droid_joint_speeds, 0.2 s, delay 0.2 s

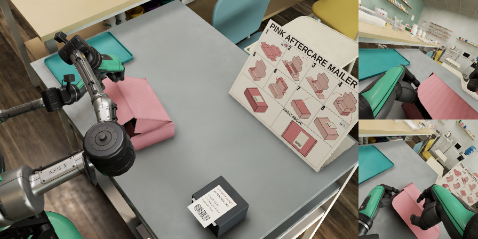R joints 109 20 -91 100 68 -81 76, 503 55 1008, -6 0 -100, 99 13 -5, 22, tips 15 21 124, 15 73 125, 6 43 74, -10 41 66, -22 39 59. L joints 8 21 -27 124 -29 -60 117, 547 126 900, 75 -47 -46, -55 -83 -7, 0, tips 17 -39 124, 17 -51 126, 6 -45 63, -10 -43 56, -22 -42 51. Torso joints 228. Base. Camera 160 -769 1895, 38 50 -78, 80 -60 0

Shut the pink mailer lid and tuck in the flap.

[-0.05, -0.09, -0.02, -0.13, -0.01, 0.01, -0.01, 0.77, 0.000, 0.000, 0.000, 0.000, 0.000, 0.000, 0.000, 0.000, 0.000, 0.000, 0.000, 0.000, 0.000, 0.000, 0.000, 0.00, 0.01, 0.01, -0.01, 0.02, 0.01, 0.00, 1.00, 0.000, 0.000, 0.000, 0.000, 0.000, 0.000, 0.000, 0.000, 0.000, 0.000, 0.000, 0.000, 0.000, 0.000, 0.000, -0.001, 0.000, 0.000, 0.00]
